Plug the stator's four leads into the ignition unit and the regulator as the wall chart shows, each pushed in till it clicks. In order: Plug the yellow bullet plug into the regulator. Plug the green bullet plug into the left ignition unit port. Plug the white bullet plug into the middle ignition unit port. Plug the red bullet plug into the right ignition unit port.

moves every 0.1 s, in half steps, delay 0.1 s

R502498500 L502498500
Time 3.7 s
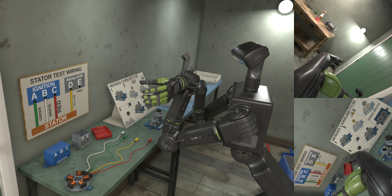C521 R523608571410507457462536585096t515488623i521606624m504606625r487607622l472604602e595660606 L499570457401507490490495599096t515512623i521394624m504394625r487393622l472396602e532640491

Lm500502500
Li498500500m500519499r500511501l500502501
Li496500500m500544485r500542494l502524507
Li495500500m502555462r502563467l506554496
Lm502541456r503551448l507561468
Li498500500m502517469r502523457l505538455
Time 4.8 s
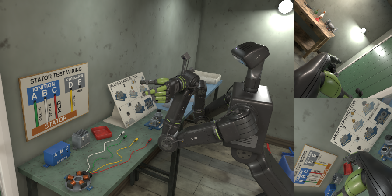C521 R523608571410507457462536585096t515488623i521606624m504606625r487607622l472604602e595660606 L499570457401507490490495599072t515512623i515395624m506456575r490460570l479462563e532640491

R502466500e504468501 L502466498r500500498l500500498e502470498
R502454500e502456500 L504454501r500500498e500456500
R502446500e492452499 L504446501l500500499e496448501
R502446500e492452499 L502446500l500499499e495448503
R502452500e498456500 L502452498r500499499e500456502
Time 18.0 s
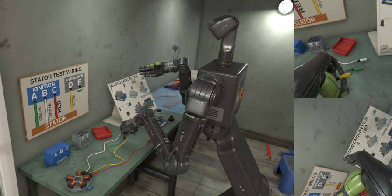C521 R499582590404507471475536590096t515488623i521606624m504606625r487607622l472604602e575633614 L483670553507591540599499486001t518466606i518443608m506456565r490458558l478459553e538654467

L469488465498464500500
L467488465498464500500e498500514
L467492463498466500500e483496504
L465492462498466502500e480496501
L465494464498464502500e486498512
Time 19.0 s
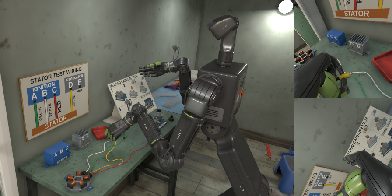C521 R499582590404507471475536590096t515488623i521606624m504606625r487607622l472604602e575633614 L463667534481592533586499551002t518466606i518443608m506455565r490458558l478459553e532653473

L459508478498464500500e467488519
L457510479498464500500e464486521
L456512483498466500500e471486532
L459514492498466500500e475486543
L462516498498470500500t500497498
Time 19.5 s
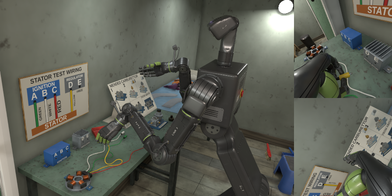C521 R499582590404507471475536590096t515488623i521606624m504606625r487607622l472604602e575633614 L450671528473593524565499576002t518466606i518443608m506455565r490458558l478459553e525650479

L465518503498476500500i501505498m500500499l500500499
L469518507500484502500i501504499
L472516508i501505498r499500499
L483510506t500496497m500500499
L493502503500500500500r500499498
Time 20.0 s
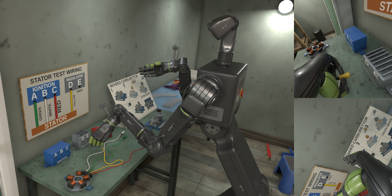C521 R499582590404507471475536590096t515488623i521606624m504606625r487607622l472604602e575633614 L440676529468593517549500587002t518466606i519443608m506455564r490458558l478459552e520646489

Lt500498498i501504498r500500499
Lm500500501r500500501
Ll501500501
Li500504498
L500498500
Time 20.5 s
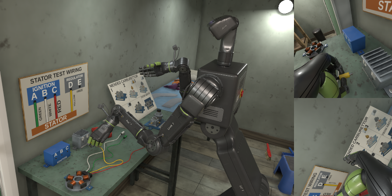C521 R499582590404507471475536590096t515488623i521606624m504606625r487607622l472604602e575633614 L439677529469593517549500587001t518466606i519443608m506455564r490457557l478459552e519646490

L490502502500494498500
L481504507500490498500
L476504511498488498500
L476504511498488498500
L480500509500492500500
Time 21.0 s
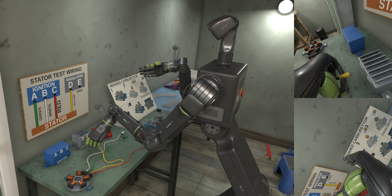C521 R499582590404507471475536590096t515488623i521606624m504606625r487607622l472604602e575633614 L435679531469594515543500590001t518466606i518443608m506455564r490457558l479459552e516643494

L485498508500496500500
L489496506
L491496505
L491496503
L491498503
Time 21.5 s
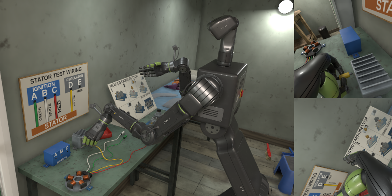C521 R499582590404507471475536590096t515488623i521606624m504606625r487607622l472604602e575633614 L431679533469594513539500592001t518466606i518443608m506455564r490457558l479459552e512638499

L493496505
L493494505t500498499
L493496503i501506497r500500499
Lt500497498m500500499l500500499
Lt501496498i501507496r500500498
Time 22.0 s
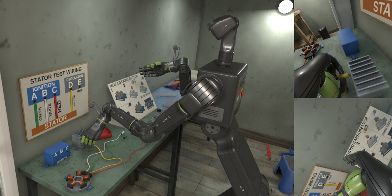C521 R499582590404507471475536590096t515488623i521606624m504606625r487607622l472604602e575633614 L429679534469594513539500592001t517466606i518443608m506455565r490457558l479459552e511637501

Lt501495498i501508496
Lt502492496i502511494
Lt503485492i504516490r500500501
L499498504t504480487i505520485
L497498506r500499500
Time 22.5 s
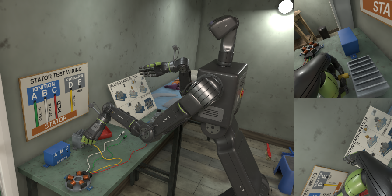C521 R499582590404507471475536590096t515488623i521606624m504606625r487607622l472604602e575633614 L429679534469594513540500592001t517465606i518444608m506455564r490457556l478459551e511637501

L493496509t504479486i505521485
L490494511i505522485m500500499
L488494512t504479487r500500499
L486494512
L484494514
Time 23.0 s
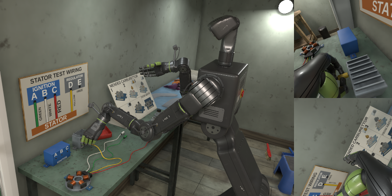C521 R499582590404507471475536590096t515488623i521606624m504606625r487607622l472604602e575633614 L428679535469594512539500592000t516464605i518443608m506455563r490457557l478459551e510635502

hold
L486492512
hold
hold
L497496504
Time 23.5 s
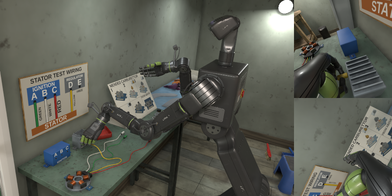C521 R499582590404507471475536590096t515488623i521606624m504606625r487607622l472604602e575633614 L428679535470594512539500592000t515464605i518443608m506455563r490457556l478459551e509635503

L505496497
L502496500
L497496506
L495494509
L490494511
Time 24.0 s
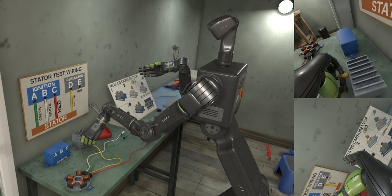C521 R499582590404507471475536590096t515488623i521606624m504606625r487607622l472604602e575633614 L428679535469594513539500592000t516464605i518443608m506455563r490457556l478459551e510636502

L486494514
L484494514
hold
L490492511
hold
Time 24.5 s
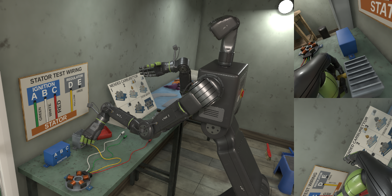C521 R499582590404507471475536590096t515488623i521606624m504606625r487607622l472604602e575633614 L427679535469594513539500592000t515464605i518443608m506455563r490457556l478459551e509634503

hold
L497494504
L504494499
L507494497
L506496499
L506494499
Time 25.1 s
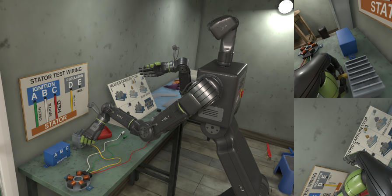C521 R498582591404507471475536590096t515488623i521606624m504606625r487607622l472604602e575633614 L428679535469594513540500592000t517465606i518444609m506455563r490457556l478459551e510636502

hold
hold
hold
Lt501488494i502512493
Lt500499500i500501500
L504496501t500502500i499498500
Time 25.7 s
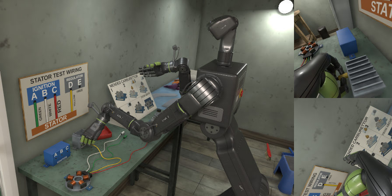C521 R499582590404507471475536590096t515488623i521606624m504606625r487607622l472604602e575633614 L428679535469594513540500592000t518465606i520444609m506455563r490457556l478459551e510636502

Lt500504500i496497499
Lt500508499i498492498m500501503r500501502l500501502
Lt500506500i498492498m500501506r500500504l500501504
Lt500502500i499495499m500500507r500501504l500501503
Li500499500m500500506l501501505
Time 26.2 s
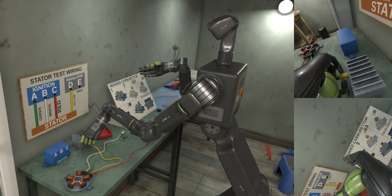C521 R499582590404507471475536590096t515488623i521606624m504606625r487607622l472604602e575633614 L428679535469594513540500592011t517472606i518436608m506456566r490458558l478460553e511636502

L502486498t500498500i500501500m500500505r500503504
L502466498m500500504r500502504l501501504
L510450498500502500500i500501500r500501504l500500502
L523442495500506500500r500500502e501508482
L535448495500514500500r500500502
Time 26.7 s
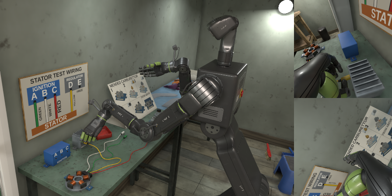C521 R499582590404507471475536590096t515488623i521606624m504606625r487607622l472604602e575633614 L429673535469594513540500592010t517471606i517435608m506456573r490460564l479461559e511636501

L541464496502526500500
L542480502502534500500
L544488507502538500500
L545490511502538500500
L545494513502538500500
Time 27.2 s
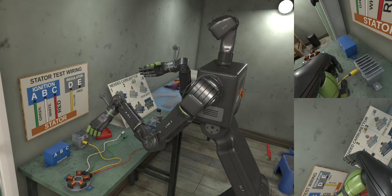C521 R499582590405507471475536590096t515488623i521606624m504606625r487607622l472604602e575633614 L440664536473594522562499579009t517470606i518435608m506456574r490460566l478461559e516643491

L542496515502536500500e509512453
L542498516502536500500e504508450
L542500518502538500500e511508457
L541500520502538500500e513508466
L539502522502536500500e511506467
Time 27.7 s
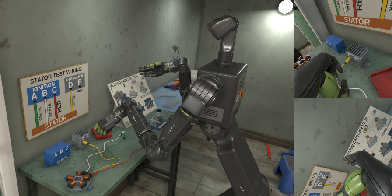C521 R499582590405507471475536590096t515488623i521606624m504606625r487607622l472604602e575633614 L452663540482593532585498552009t517470606i518435608m506456574r490460566l478461559e520647479

L539504522504536501500
L539504524504536501500
L537504526502536500500
L535506525502538502500
L537508526502538500500
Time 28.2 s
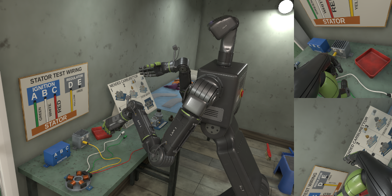C521 R499582590404507471475536590096t515488623i521606624m504606625r487607622l472604602e575633614 L463664547494592538598498520009t517470606i518435608m506456574r490460566l478461559e522649471

L534510527502536500500
L532512529504536501500
L530516531504536501500
L526518528502536500500e486490484
L520518525502534500500e482488485
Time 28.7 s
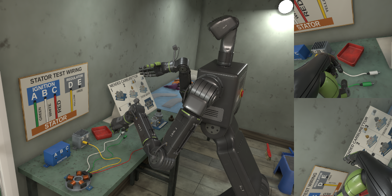C521 R499582590404507471475536590096t515488623i521606624m504606625r487607622l472604602e575633614 L472668555507591540599499484009t517470606i518435608m506456574r490460566l478461559e522648465

L515520522502530500500
L509522518502522500500
L502522512502512500500
L499516506502506500500
L502506502
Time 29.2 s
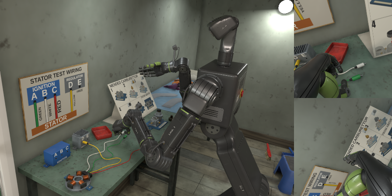C521 R499582590404507471475536590096t515488623i521606624m504606625r487607622l472604602e575633614 L476674561517591539592500461009t517470606i518435608m506456574r490460566l478461559e519646464

hold
hold
L506502511
L513510524
L516520531
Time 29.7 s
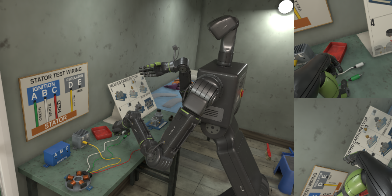C521 R499582590404507471475536590096t515488623i521606624m504606625r487607622l472604602e575633614 L476676562517591539592500460009t517470606i518435608m506456574r490460566l478461559e519646464

L514526530
L511530520
L505532507
L502526500
L500518498
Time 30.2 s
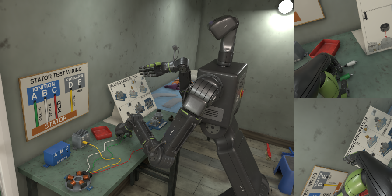C521 R499582590404507471475536590096t515488623i521606624m504606625r487607622l472604602e575633614 L479684569517591539592500460009t517470606i518435608m506456574r490460566l478461559e522648470

hold
L502500498
hold
hold
L500500500t500496500i501505500
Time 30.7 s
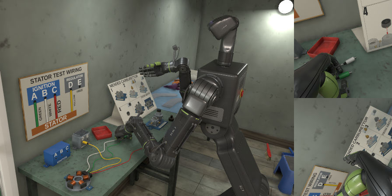C521 R499582590404507471475536590096t515488623i521606624m504606625r487607622l472604602e575633614 L479686568517590539592500460009t517470606i518435608m506456574r490460566l478461559e523649470

hold
L502502500i501505500
Lt499498500i500505500
Lt500498500i500505500
Lt500500501i500501500
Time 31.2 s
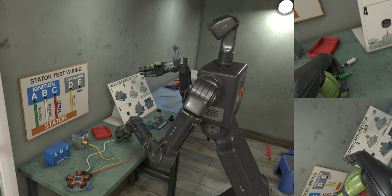C521 R499582590404507471475536590096t515488623i521606624m504606625r487607622l472604602e575633614 L479686568517590539592500460003t518467606i518440608m506456574r490460566l478461559e523649470

L502502498t500498499i500504498r500500499
Lt500495497i501507496m500500497r500500497l500500498
Lt501493497i502509496l501500497
L502500498m500500497r500500497
L502494498t501493497m500500497r500500497l501499498
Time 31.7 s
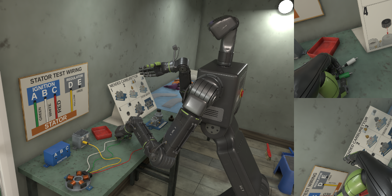C521 R499582590404507471475536590096t515488623i521606624m504606625r487607622l472604602e575633614 L479686569517590539592500460001t518466605i519443607m507456571r490460564l479461558e523649470

L502486498i501508496m500500497r500500497l501500498
L502480498t500495498i500506497m500500497r500500497l500500498
L500478498t500497499i500504498m500500497r500500497l500500498
L499476496m500500497r500499498l500500498
L499476494l500499498
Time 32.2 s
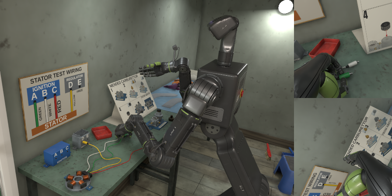C521 R499582590404507471475536590096t515488623i521606624m504606625r487607622l472604602e575633614 L479683568517590539592500460001t518466606i518443608m507456567r490460560l479460554e523649470

L501484496r499498499
hold
hold
hold
L506484489500498500500
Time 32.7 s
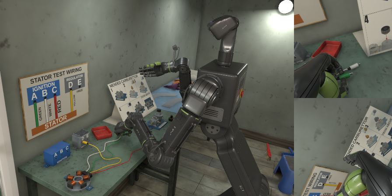C521 R499582590404507471475536590096t515488623i521606624m504606625r487607622l472604602e575633614 L478680567517591539592500460001t518466606i518443608m507456565r490458558l479459552e522648469

L506470475500494500500
L496468457500484500500e504498472
L486470443498474500500e508500471
L480474432498468500500t500496498i501505498e513502470
L471476425498466500500t500495498i501506497m500499499r500499499
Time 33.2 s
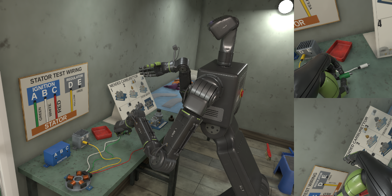C521 R499582590405507471475536590096t515488623i521606624m504606625r487607622l472604602e575633614 L476673557511591540597500474001t518466606i518443608m507456565r490458558l478459552e523648464

L465480422498464500500t500494498l500499499
L463484424498462500500t501494497i502507496m500499498r500499498
L463488426498462500500t501493497i501508496
L459490423498462500500t501492496i501508495
L457490425498462500500
